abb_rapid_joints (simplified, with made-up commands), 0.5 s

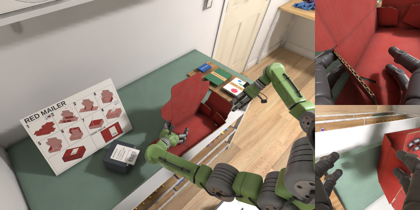R joints 28 -36 86 50 81 -124 -67, 455 -227 880, 24 55 -80, -7 83 55, 100, tips 18 -58 147, 18 58 147, -18 57 147, -18 -58 146. L joints 16 2 42 33 102 -99 13, 574 90 834, 31 -89 -33, -95 -29 -10, 72, tips 19 44 147, 18 -44 147, -18 -44 146, -18 44 146. Torso joints 698. Base. Camera 149 587 1703, 52 -44 -73, -64 -77 0
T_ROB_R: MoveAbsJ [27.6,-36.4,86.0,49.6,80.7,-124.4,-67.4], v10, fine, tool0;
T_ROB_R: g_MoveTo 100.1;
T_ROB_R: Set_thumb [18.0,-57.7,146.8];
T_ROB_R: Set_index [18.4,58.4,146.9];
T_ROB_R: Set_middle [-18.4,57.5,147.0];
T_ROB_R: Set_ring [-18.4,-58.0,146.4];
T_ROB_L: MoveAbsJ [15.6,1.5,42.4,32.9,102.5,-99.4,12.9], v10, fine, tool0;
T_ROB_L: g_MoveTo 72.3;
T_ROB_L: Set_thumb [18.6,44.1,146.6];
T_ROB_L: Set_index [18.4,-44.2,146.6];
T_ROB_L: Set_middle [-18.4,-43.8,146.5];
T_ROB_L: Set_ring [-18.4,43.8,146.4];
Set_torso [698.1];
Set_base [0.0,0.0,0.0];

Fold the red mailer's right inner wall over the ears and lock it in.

T_ROB_R: MoveAbsJ [14.6,-24.8,84.9,44.7,74.0,-127.6,-45.8], v150, fine, tool0;
T_ROB_R: Set_thumb [18.4,-58.1,146.3];
T_ROB_R: Set_index [18.4,58.4,147.0];
T_ROB_R: Set_middle [-18.4,59.6,146.0];
T_ROB_R: Set_ring [-18.4,-57.4,146.7];
T_ROB_L: MoveAbsJ [15.5,1.7,41.2,31.7,101.1,-97.5,8.1], v20, fine, tool0;
T_ROB_L: g_MoveTo 57.3;
T_ROB_L: Set_thumb [18.3,44.4,146.6];
T_ROB_L: Set_index [18.4,-37.1,146.6];
T_ROB_L: Set_middle [-18.4,-43.3,146.0];
T_ROB_L: Set_ring [-18.4,33.8,146.7];
Set_torso [700.2];
